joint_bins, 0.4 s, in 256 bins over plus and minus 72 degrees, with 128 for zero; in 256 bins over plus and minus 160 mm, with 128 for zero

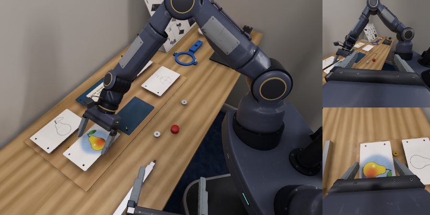R joints 20 49 4 90 50 23 68, 612 -217 60, 50 49 -72, 70 -71 0, 104. L joints 12 36 11 96 48 86 52, 415 47 299, -35 -93 -15, -94 35 -1, 110. Torso joints 531. Base. Camera 487 206 731, -16 -61 -77, -98 20 4

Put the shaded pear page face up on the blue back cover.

151 117 136 143 126 132 113 218 128 128 128 128 128 128 128 255 128 128 128 128
